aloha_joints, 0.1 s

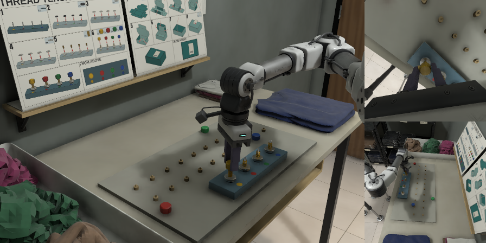R joints 45 93 -93 137 -90 86 -153, 543 131 94, 1 0 -100, 90 -43 0, 32. Torso joints 644. Base. Camera -42 793 597, 70 -59 -40, -64 -77 0
[0.788, 1.625, -1.615, 2.395, -1.573, 1.497, -2.665, 0.29, 0.644, 0.000, 0.000, 0.000]

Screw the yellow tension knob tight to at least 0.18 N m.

[0.788, 1.624, -1.618, 2.395, -1.576, 1.496, -2.686, 0.15, 0.644, 0.000, 0.000, 0.000]
